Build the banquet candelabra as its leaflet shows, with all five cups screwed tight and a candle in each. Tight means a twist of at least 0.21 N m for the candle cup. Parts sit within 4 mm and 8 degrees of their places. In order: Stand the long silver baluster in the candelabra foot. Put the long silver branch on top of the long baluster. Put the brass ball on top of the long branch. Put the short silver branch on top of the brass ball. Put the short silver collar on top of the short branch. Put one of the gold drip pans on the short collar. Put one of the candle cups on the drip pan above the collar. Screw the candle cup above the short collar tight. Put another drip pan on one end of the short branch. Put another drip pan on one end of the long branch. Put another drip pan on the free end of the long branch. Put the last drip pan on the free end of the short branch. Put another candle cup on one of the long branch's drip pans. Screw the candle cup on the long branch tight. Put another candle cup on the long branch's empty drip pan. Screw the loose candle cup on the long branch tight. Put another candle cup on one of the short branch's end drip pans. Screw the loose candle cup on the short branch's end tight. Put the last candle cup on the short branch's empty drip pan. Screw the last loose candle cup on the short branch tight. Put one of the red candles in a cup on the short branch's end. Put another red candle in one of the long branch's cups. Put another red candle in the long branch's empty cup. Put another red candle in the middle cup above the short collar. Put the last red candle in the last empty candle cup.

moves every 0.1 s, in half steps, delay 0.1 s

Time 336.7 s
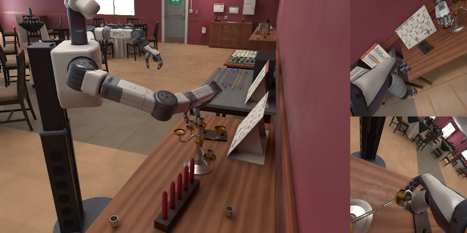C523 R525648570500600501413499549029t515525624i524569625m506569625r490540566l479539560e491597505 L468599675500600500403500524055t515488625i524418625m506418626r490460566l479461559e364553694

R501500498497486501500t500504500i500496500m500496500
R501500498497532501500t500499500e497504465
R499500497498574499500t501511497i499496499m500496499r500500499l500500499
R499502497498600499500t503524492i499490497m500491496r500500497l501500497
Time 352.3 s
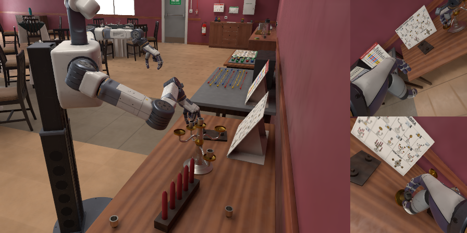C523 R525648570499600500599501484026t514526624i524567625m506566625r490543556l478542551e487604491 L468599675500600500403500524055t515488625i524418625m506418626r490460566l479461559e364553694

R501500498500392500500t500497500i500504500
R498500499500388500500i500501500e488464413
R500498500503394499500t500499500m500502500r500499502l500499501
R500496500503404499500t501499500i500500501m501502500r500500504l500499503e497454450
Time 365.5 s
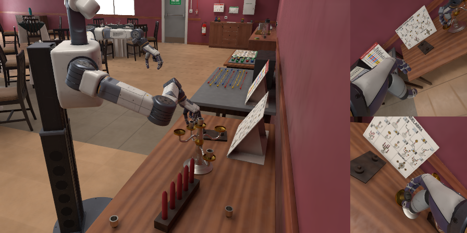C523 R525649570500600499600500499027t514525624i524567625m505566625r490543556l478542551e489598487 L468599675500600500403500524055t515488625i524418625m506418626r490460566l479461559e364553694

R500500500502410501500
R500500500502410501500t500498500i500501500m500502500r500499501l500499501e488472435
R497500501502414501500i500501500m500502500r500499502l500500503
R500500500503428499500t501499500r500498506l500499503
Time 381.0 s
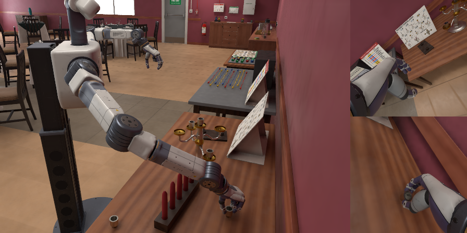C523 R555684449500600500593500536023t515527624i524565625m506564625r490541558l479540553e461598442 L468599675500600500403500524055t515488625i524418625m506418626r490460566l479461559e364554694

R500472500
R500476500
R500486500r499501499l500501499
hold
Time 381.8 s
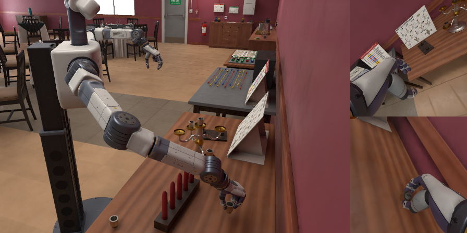C523 R555678449499600500593500537023t515527624i524565625m506564625r489543556l478541551e460595440 L468599675500600500403500524055t515488625i524418625m506418626r490460566l479461559e364554694

R501448517500490500500
R499438531500486500500e496464485
R501428546500482500500
R501426563500478500500
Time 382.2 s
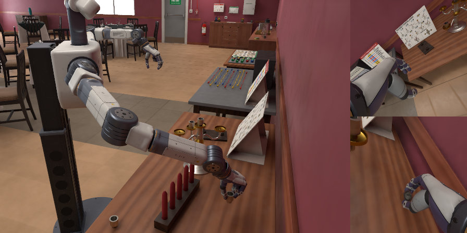C523 R555665455500600500589500545023t515527624i524565625m506564625r489543556l478541551e459589437 L468599675500600500403500524055t515488625i524418625m506418626r490460566l479461559e364553694

R504426574500470500500
R503428579500466500500
R503436579502464501500t500515496
R501444575502462501500
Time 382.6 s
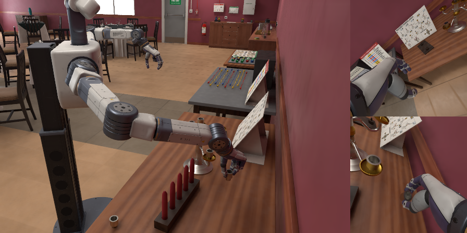C523 R556651471500600500576500564023t515527624i524565625m506564625r489543556l478541551e461586438 L468599675500600500403500524055t515488625i524418625m506418626r490460566l479461559e364553694

R501452570502462501500
R502454569500462500500
R502460566500462500500e534490528
R502460566500462500500
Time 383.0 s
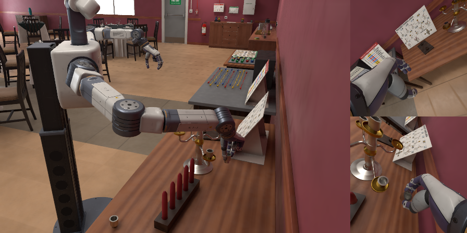C523 R556641485500600500556500583023t515527624i524565625m506564625r489543556l478541551e467584442 L468599675500600500403500524055t515488625i524418625m506418626r490460566l479461559e364553694

R502462566502462501500
R502460569502462501500
R502462573500462500500
R501460578500462500500
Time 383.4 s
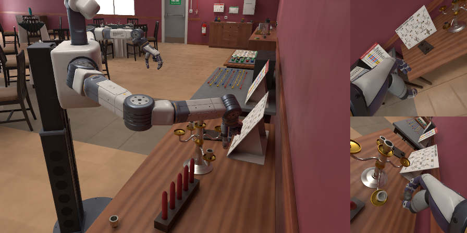C523 R556633500500600500531500595023t515527624i524565625m506564625r489543556l478541551e475583451 L468599675500600500403500524055t515488625i524418625m506418626r490460566l479461559e364553694

R501460585500462500500
R503458593500464500500e548482565
R502460598500468500500e546480569
R502464598499472502500e542480574
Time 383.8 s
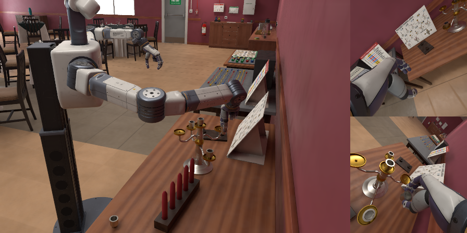C523 R557625519500600500505500600023t515527624i524565625m506564625r489543556l478541551e484580464 L468599675500600500403500524055t515488625i524418625m506418626r490460566l479461559e364553694

R502472590500478500500
R501480578500484500500
R501494560500488500500
R500504543500492500500
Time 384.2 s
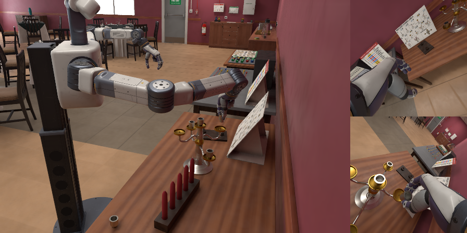C523 R557621535500600500492500600023t515527624i524565625m506564625r489543556l478541551e490578476 L468599675500600500403500524055t515488625i524418625m506418626r490460566l479461559e364553694

R501516524500496500500
R501520510500498500500
R500516500
hold
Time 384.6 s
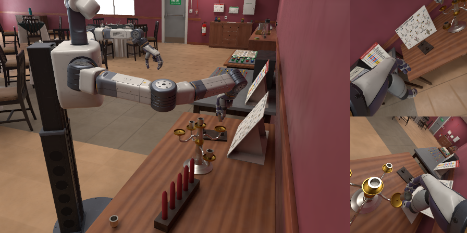C523 R557624539500600500489500599023t515527624i524565625m506564625r489543556l478541551e491580479 L468599675500600500403500524055t515488625i524418625m506418626r490460566l479461559e364553694

hold
hold
R501512503
R501528503
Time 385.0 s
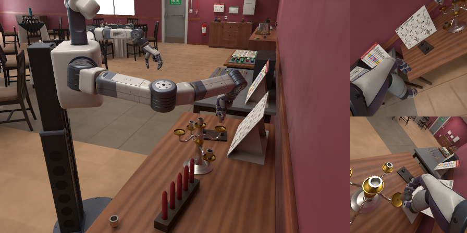C523 R557625539500600500490500599023t515527624i524565625m506564625r489543556l478541551e491580479 L468599675500600500403500524055t515488625i524418625m506418626r490460566l479461559e364553694

R502536501
R501532498
R500524500
R499516502
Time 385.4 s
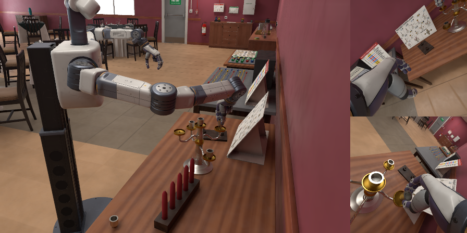C523 R557632538500600500490500599023t515527624i524565625m506564625r489543556l478541551e491584480 L468599675500600500403500524055t515488625i524418625m506418626r490460566l479461559e364553694

R499510502
R500508500
R500506500
hold
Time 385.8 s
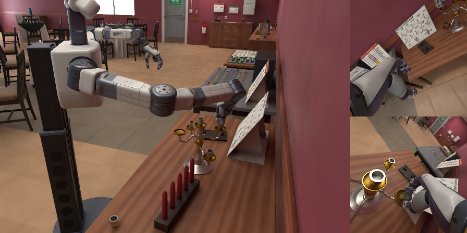C523 R557634538500600500490500599023t515527624i524565625m506564625r489543556l478541551e491585480 L468599675500600500403500524055t515488625i524418625m506418626r490460566l479461559e364553694

hold
R502502501500520500500e491498475
R502502501500544500500
R500502500500568500500t500517495m500494498
R501502498500582500500e469486427
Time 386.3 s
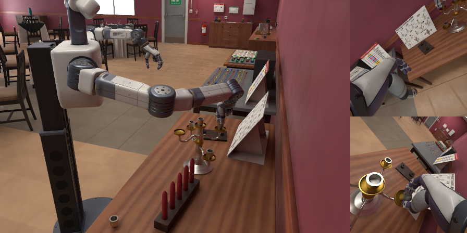C523 R557634539500600499511501599023t514527624i524564625m506563625r489543556l478541551e488585472 L468599675500600500403500524055t515488625i524418625m506418626r490460566l479461559e364553694

R503502499501586498500
R502502501501584498500
R502502501502580501500
R502502501502580501500e495492489
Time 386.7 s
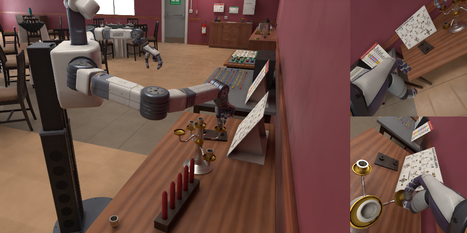C523 R557634538500600499565500576023t513527624i524564625m507564625r489543556l478541551e484580462 L468599675500600500403500524055t515488625i524418625m506418626r490460566l479461559e364553694

R503502499500582500500
R501502498500586500500t504517496m499492498
R501502498500594500500
R503502499499604502500
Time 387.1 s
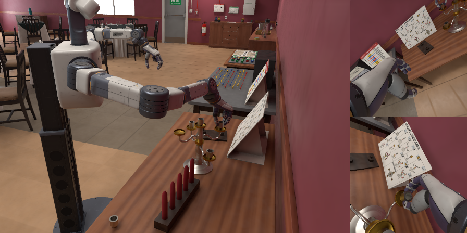C523 R557634538500600500597500526022t513527624i524564625m506564626r489543556l478541551e485580465 L468599675500600500403500524055t515488625i524418625m506418626r490460566l479461559e364553694

R503502499499608502500e532502571
R500502500499608502500
R500502500497608501500
R500502500499608502500e529510605
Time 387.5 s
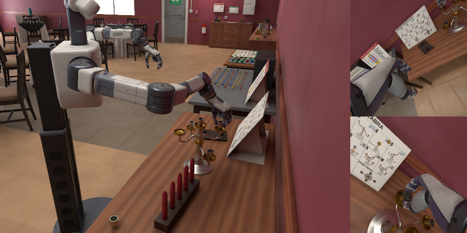C523 R557634538500600501588500453023t513526624i524564625m506563626r489543556l478541551e491581481 L468599675500600500403500524055t515488625i524418625m506418626r490460566l479461559e364553694

R500502500499608502500
R500502500499598502500t505517495m500493497
R500502500498580503500
R500500500498552503500
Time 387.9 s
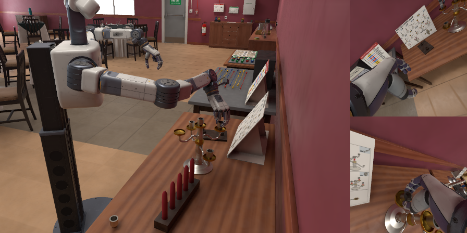C523 R557634538501600501535500406022t513526624i524564625m506563626r489543556l478541551e494583500 L468599675500600500403500524055t515488625i524418625m506418626r490460566l479461559e364553694

R500496500499524502500
R500494500e502490508
R500494500502502501500
hold
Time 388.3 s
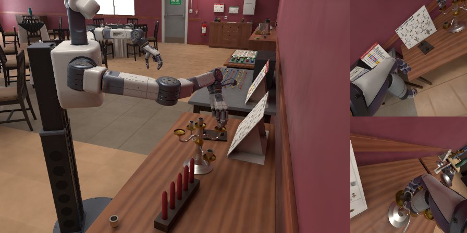C523 R557633538501600500520499402023t513527624i524564625m506564626r489543556l478541551e494583503 L468599675500600500403500524055t515488625i524418625m506418626r490460566l479461559e364553694

hold
Rt503510498i499496499m500496498
Rt500501500i500499500m500499500
Rt500498500i500502500m500502500
Rt500496500i500504500m500504500
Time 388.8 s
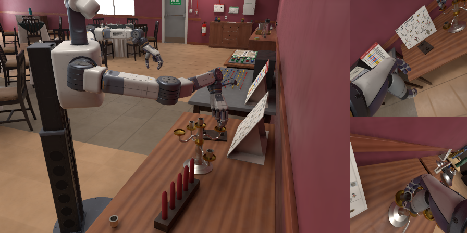C523 R557633538501600500520500402026t513525624i524565625m506565626r489543556l478541551e494582503 L468599675500600500403500524055t515488625i524418625m506418626r490460566l479461559e364553694

Rt501495500i500507500m500508500r500499502l500499501
Rt502496500m500507500l500499503
Rt502499500m500504499r500498506
Rr500499504l501499506
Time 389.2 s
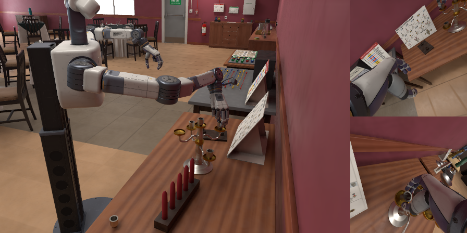C523 R557633538501600500520500402037t514520624i524572625m506572626r490541559l478540553e494582503 L468599675500600500403500524055t515488625i524418625m506418626r490460566l479461559e364553694

R500500500499490502500l501500504
R500502500499470502500r500500502
R500502500500444500500l500500502
R498502499500416500500r500500502
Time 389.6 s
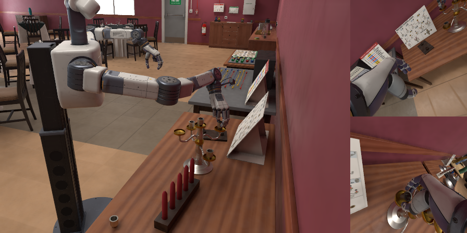C523 R557633538500600500540500408036t515521624i524572625m506572625r490541563l478540558e494582498 L468599675500600500403500524055t515488625i524418625m506418626r490460566l479461559e364553694

R499502497500398500500r500500502e485488396
R499502497502392501500r500500502
R500500500502392501500r500500502l501500501
R499500502502390501500e466494406
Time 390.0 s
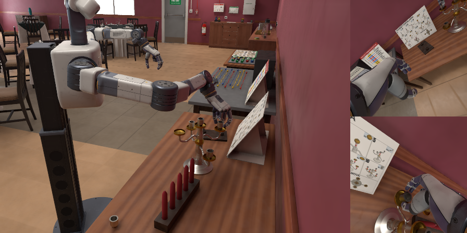C523 R557633538499600500592500460036t515521624i524572625m506572625r490540565l478540559e490581477 L468599675500600500403500524055t515488625i524418625m506418626r490460566l479461559e364553694

R499502502501390498500l501499501
R500502500503392499500e471492435
R501502498503398499500e477484451
R503498499503410499500
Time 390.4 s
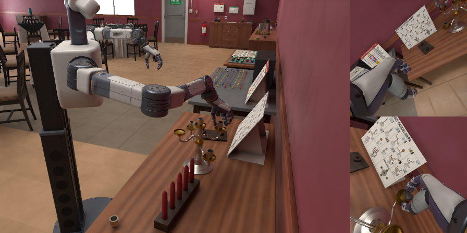C523 R557634538499600499593501536036t515521624i524572625m506572625r490540566l479539560e484579463 L468599675500600500403500524055t515488625i524418625m506418626r490460566l479461559e364553694

R503498499503418499500
R503498499503422499500
R503500499502424501500
R502500501500422500500
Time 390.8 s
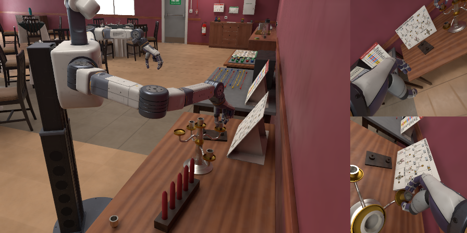C523 R557634538499600500559501581036t515521624i524572625m506572625r490540566l479539560e484580463 L468599675500600500403500524055t515488625i524418625m506418626r490460566l479461559e364553694

R502500501500416500500
R500500500500408500500
R500500500503412499500t500505500i500495500m500496500
R500500500501428498500
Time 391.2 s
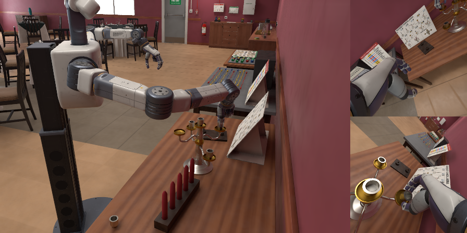C523 R557634538500600500501500600034t515522624i524571625m506572625r490540566l479539560e489584476 L468599675500600500403500524055t515488625i524418625m506418626r490460566l479461559e364553694

R500500500500460500500t500505500i500495500m500496500
R500500500497506501500t500504500i500496500m501496500
R500500500497548501500t500504499i500498500m500499500
R499500497498578499500t501518495i499492498m500494498r500500498l500500498
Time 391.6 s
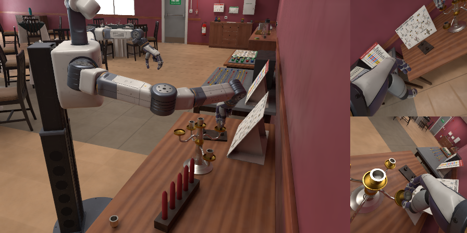C523 R557634538500600499499501600026t514526625i524566626m506567625r490540566l479539560e490584477 L468599675500600500403500524055t515488625i524418625m506418626r490460566l479461559e364553694

R498500499501592498500t504529489i498486495m499489495r500500497e467488416
R500500500501590498500t504527490l501500497
R501498503503584499500t504525491i497484495m500488496r500500497
R501498503503580499500t504523492m500489496r500500497l501501497
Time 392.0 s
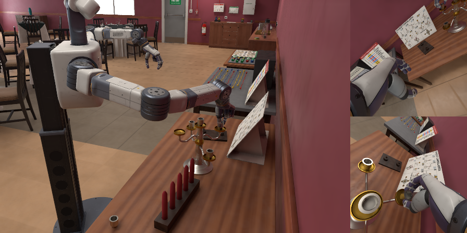C523 R557634538500600499558501581021t514529624i524566625m506565624r490540563l479539557e484581463 L468599675500600500403500524055t515488625i524418625m506418626r490460566l479461559e364553694

R501498503502580501500t504522493i498486496m500491497
R502498501500580500500t504519494i498490497m500493497r500500497l500500498
R502500501500586500500t503514496i499492497m500495498l500500498
R502500501500594500500t503511497i498493498m500497499r500501497l500500498
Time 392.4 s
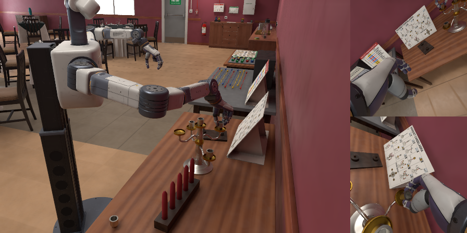C523 R557634538500600500593500536022t514529624i524565625m506565624r490540560l479539554e484579463 L468599675500600500403500524055t515488625i524418625m506418626r490460566l479461559e364553694

R502500501500602500500t503509498i499494499m500498500l500501498
R503500502499606502500i499493498m500497499r500501498l500501498
R503500502499610502500t503513497i499492498m500496499r500501498
R502500501497610501500l500501499e533506599
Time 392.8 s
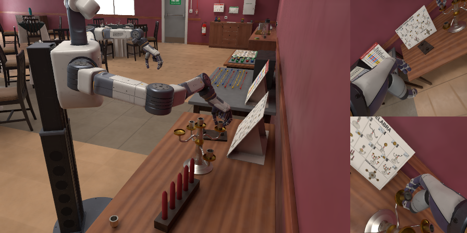C523 R557634538500600501593501463023t514527624i524564625m506565624r490541557l478541552e490581476 L468599675500600500403500524055t515488625i524418625m506418626r490460566l479461559e364553694

R502500501497610501500i499494499m500497499r500501499l500501499
R502500501497612501500t505513497r500502499
R500500500499600502500t505512497i499495498m500498499
R500500500498580503500t506511497i499496498e506500585
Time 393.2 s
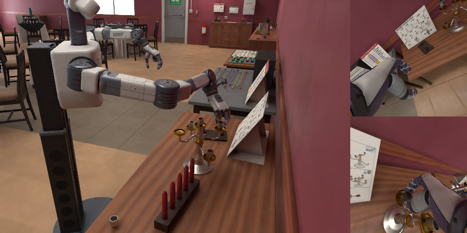C523 R557634538501600501541500409023t513527624i524564625m506565625r490543556l478542551e494583496 L468599675500600500403500524055t515488625i524418625m506418626r490460566l479461559e364554694

R500500500498540503500t503505499i499498499m500499499r499500500
R500500500499492502500t499500500i500500501m500499500r500499500
R501500498499446502500t499497500i500501500m500501500
R501502498501414503500t499495500i500503500m500503500
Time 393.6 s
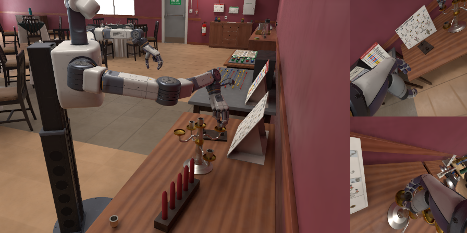C523 R557634538501600500541499409025t513526624i524565626m506566625r490542556l478542551e494583497 L468599675500600500403500524055t515488625i524418625m506418626r490460566l479461559e364553694

R498502499501396503500t500494500i500507500m500506500r500499502l500499501e483490395
R497502498500392500500t501495500i500506500r500499504l501498505
R497500498500390500500t502499500r500497505l500499504e470490396
R498502499501390503500r500499506l500499503
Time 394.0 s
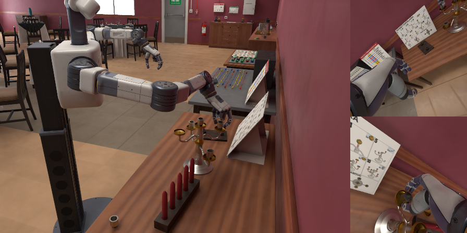C523 R557634538500600500593499462037t514520624i524572625m506572625r490541560l478540554e490581476 L468599675500600500403500524055t515488625i524418625m506418626r490460566l479461559e364553694

R498500499501390503500m501500500l501499504e468490421
R498500499502392501500r500501503l501499504
R501500498503400499500r500500502e478490454
R501500498503412499500r500500502
